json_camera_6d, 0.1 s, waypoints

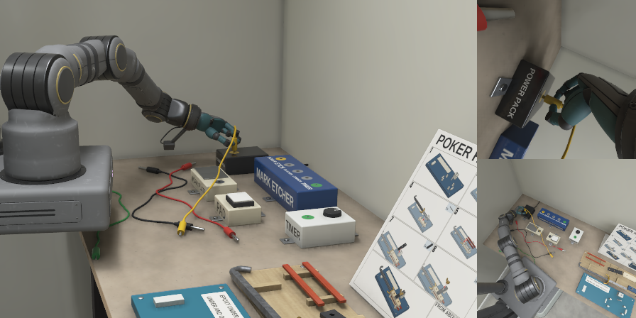R -1 -38 1931, 77 56 -30, 51 -25 82, 4, tips 14 26 90, 16 46 92, 5 38 52. Base. Camera 558, 1 -96 -27
{"arm": {"position": [-0.001, -0.038, 1.931], "rotation": [-0.383, 0.790, 0.479, 0.508, -0.253, 0.823], "gripper": 0.004, "thumb": [0.014, 0.026, 0.090], "index": [0.016, 0.046, 0.092], "middle": [0.005, 0.038, 0.052]}, "base": [0.000, 0.000, 0.000]}

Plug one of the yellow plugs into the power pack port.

{"arm": {"position": [0.000, -0.034, 1.932], "rotation": [-0.380, 0.791, 0.479, 0.507, -0.256, 0.823], "gripper": 0.000, "thumb": [0.017, 0.039, 0.084], "index": [0.019, 0.031, 0.081], "middle": [0.005, 0.038, 0.053]}, "base": [0.001, -0.001, 0.000]}
